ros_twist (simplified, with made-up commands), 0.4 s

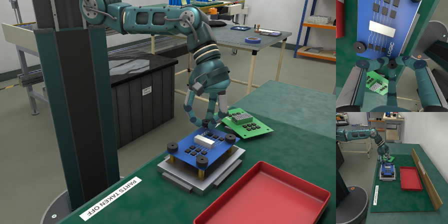R 433 224 85, 1 -1 -100, -98 -18 0, 19, tips 0 -17 151, 16 9 151, -16 9 151. Base. Camera 944 -140 428, -80 40 -46, 45 90 0

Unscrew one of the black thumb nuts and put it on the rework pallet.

twist: {linear: {x: 0.003, y: 0.000, z: 0.012}, angular: {x: 0.02, y: 0.00, z: 0.26}}
gripper: {position: 0.005}
thumb: {thumb_x: 0.000, thumb_y: 0.000, thumb_z: 0.000}
index: {index_x: 0.000, index_y: 0.000, index_z: 0.000}
middle: {middle_x: 0.000, middle_y: 0.000, middle_z: 0.000}
cmd_vel: {linear: {x: 0.000, y: 0.000}, angular: {z: 0.000}}
